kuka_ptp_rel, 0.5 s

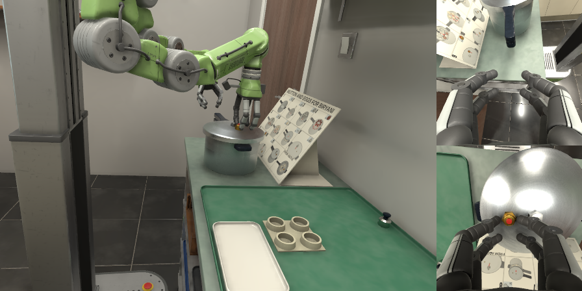R joints -33 -9 72 49 121 147 60, 446 42 171, 0 0 -100, -8 100 0, 27, tips 18 -22 147, 18 21 146, -18 21 147, -18 -21 147. L joints 55 9 65 16 107 -163 26, 403 443 152, 12 -66 -74, -99 -2 -14, 40, tips 18 28 147, 18 -28 147, -18 -28 146, -18 28 146. Torso joints 807. Base. Camera 163 -843 409, 21 92 -33, 98 -19 10

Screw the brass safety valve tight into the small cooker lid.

R: PTP_REL {A1 -0.64, A2 -0.24, A3 0.97, A4 -1.98, A5 2.53, A6 -3.10, A7 -14.80}
R: GRIP(6.0)
R: SET_thumb({thumb_x 0.0, thumb_y 5.0, thumb_z 0.3})
R: SET_index({index_x 0.0, index_y -7.8, index_z -0.9})
R: SET_middle({middle_x 0.0, middle_y -7.1, middle_z -0.8})
R: SET_ring({ring_x 0.0, ring_y 7.3, ring_z -0.8})
L: GRIP(39.9)
